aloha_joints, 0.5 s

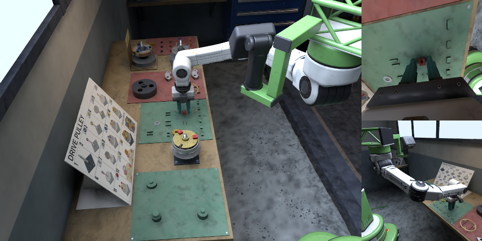R joints 36 79 -100 78 -99 78 85, 859 58 25, 0 0 -100, -66 -75 0, 28. Torso joints 421. Base. Camera 109 757 914, 54 -49 -68, -70 -72 -4
[0.629, 1.381, -1.740, 1.363, -1.730, 1.370, 1.491, 0.30, 0.421, 0.000, 0.000, 0.000]

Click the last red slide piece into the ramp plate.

[0.629, 1.375, -1.745, 1.359, -1.734, 1.363, 1.489, 0.09, 0.421, 0.000, 0.000, 0.000]
